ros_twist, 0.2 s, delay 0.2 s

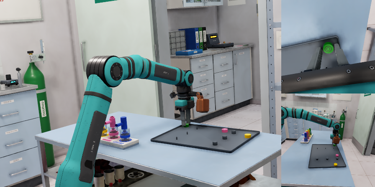R 880 23 27, 0 0 -100, 100 4 0, 33. Camera -708 -1081 530, 74 65 -17, 65 -76 -8

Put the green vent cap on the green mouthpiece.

twist: {linear: {x: 0.000, y: 0.000, z: 0.000}, angular: {x: 0.00, y: 0.00, z: 0.00}}
gripper: {position: 0.033}
